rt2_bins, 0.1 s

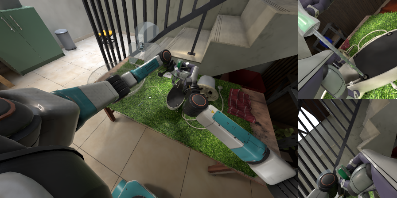R 619 155 274, 41 91 -6, 89 -39 26, 16, tips 15 30 122, 21 61 123, 4 61 123, -13 59 119, -27 59 108. L 697 130 93, 20 -15 -97, -13 97 -18, 71, tips 15 -6 122, 21 -96 121, 4 -88 123, -12 -86 119, -28 -88 105. Camera 175 42 544, 53 35 -77, 55 -84 0

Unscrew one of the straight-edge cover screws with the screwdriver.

0 126 128 128 131 128 106 253 128 128 128 128 128 128 128 128 128 128 128 128 128 128 128 127 128 128 128 128 128 101 128 128 128 128 128 128 128 128 128 128 128 128 128 128 128
